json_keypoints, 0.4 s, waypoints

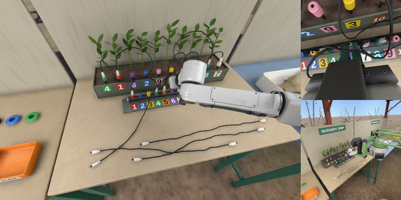R 949 -32 89, 59 -1 -81, -1 -100 0, 11. Base. Head -12 50. Camera 518 179 536, 63 -13 -77, -21 -98 0
{"arm": {"points": [879.0, -31.2, 186.4, 949.5, -16.6, 89.1, 949.1, -47.7, 89.1]}, "base": [0.0, 0.0, 0.000], "head": [-0.209, 0.872]}

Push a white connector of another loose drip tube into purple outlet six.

{"arm": {"points": [878.9, -31.5, 166.3, 949.4, -22.0, 69.1, 949.1, -42.2, 69.1]}, "base": [0.1, 0.1, 0.000], "head": [-0.205, 0.871]}
